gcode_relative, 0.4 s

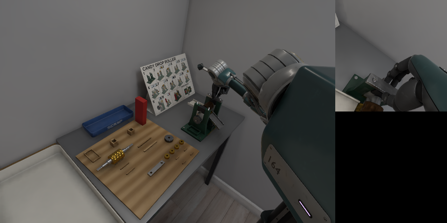R -90 -661 184, 0 0 -100, -77 -64 0, 15, tips 15 32 124, 24 63 125, 7 63 125, -10 40 64, -21 39 58. Base. Camera 351 146 703, -18 -78 -60, -98 14 11

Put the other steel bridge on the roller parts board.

G91 G1 X8.6 Y6.8 Z29.5 A0.1 B0.0 C1.6 S0.4
M100 (thumb) 0.6 3.8 -1.6
M100 (index) -0.7 -3.1 -0.7
M100 (middle) -0.5 -1.3 -0.6
M100 (ring) 0.1 -0.1 -4.4
M100 (little) -0.5 0.6 -2.6
